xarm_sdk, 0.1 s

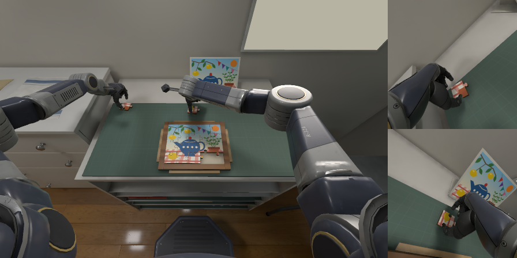R 659 11 48, 2 0 -100, 99 -15 2, 32, tips 15 14 124, 15 79 126, 7 43 75, -10 40 66, -22 39 59. L 682 357 48, 2 -1 -100, -99 16 -3, 32, tips 15 -14 125, 15 -79 125, 6 -43 74, -10 -40 66, -22 -39 59. Base. Head 0 54. Camera 108 2 605, 58 0 -81, 0 -100 0
right.set_servo_cartesian([658.8, 11.3, 48.0, 178.7, -0.1, 81.4])
right.set_gripper_position(288)
right.move_thumb(14.8, 13.8, 124.4)
right.move_index(14.7, 79.4, 125.8)
right.move_middle(6.5, 43.2, 74.6)
right.move_ring(-10.0, 40.3, 66.0)
right.move_little(-21.6, 39.2, 59.2)
left.set_servo_cartesian([681.9, 357.0, 48.5, -178.5, -0.3, -99.5])
left.set_gripper_position(284)
left.move_thumb(14.6, -14.0, 124.6)
left.move_index(15.2, -78.7, 125.4)
left.move_middle(6.3, -43.2, 74.1)
left.move_ring(-9.8, -40.0, 66.2)
left.move_little(-21.6, -39.0, 59.3)
base.move(0.0, 0.0, 0.0)
head.move(-0.1, 54.0)

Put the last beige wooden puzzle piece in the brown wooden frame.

right.set_servo_cartesian([658.0, 10.3, 36.4, 178.7, -0.1, 81.4])
right.set_gripper_position(285)
right.move_thumb(15.0, 14.3, 124.3)
right.move_middle(6.5, 43.2, 73.8)
right.move_ring(-10.0, 40.3, 66.1)
right.move_little(-20.8, 38.9, 58.4)
left.set_servo_cartesian([682.1, 357.0, 48.3, -178.5, -0.3, -99.5])
left.move_thumb(14.6, -14.3, 123.8)
left.move_index(15.3, -78.3, 125.4)
left.move_middle(6.4, -43.3, 73.7)
left.move_ring(-9.8, -40.1, 66.3)
left.move_little(-21.4, -39.0, 59.4)
base.move(-0.2, 0.1, 0.0)
